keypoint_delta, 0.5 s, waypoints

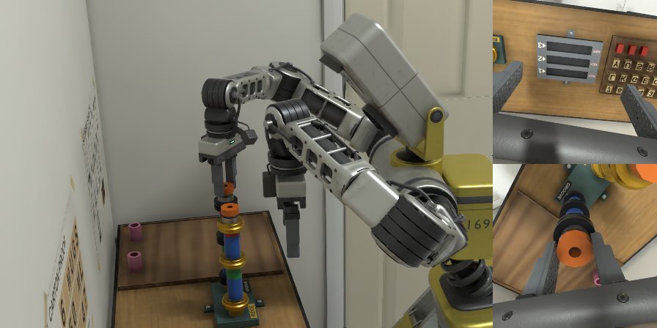R -78 676 1561, 0 100 0, -54 0 -84, 36. L 48 623 1221, 0 100 0, 1 0 -100, 110. Base. Camera 945, -2 37 93, 100 5 0

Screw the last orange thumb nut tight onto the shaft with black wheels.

R499500500515500445487501556 L500501500499499500499499500 B500500500
